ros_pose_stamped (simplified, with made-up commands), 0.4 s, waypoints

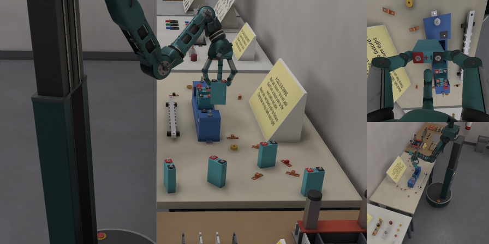R 403 255 219, 3 -1 -100, -88 47 -3, 49, tips 0 -39 153, 35 20 153, -17 10 147. Base. Camera 495 -1419 856, -12 89 -44, 99 15 3
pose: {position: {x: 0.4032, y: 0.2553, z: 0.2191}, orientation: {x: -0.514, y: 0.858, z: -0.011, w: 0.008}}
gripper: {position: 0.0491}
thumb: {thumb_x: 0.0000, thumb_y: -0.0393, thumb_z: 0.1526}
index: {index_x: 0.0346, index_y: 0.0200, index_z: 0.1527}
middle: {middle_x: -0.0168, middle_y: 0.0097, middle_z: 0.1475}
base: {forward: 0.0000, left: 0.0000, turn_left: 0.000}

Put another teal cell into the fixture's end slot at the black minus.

pose: {position: {x: 0.3650, y: 0.2686, z: 0.2038}, orientation: {x: -0.579, y: 0.815, z: -0.003, w: 0.000}}
gripper: {position: 0.0345}
thumb: {thumb_x: 0.0000, thumb_y: -0.0242, thumb_z: 0.1485}
index: {index_x: 0.0146, index_y: 0.0090, index_z: 0.1467}
middle: {middle_x: -0.0171, middle_y: 0.0097, middle_z: 0.1477}
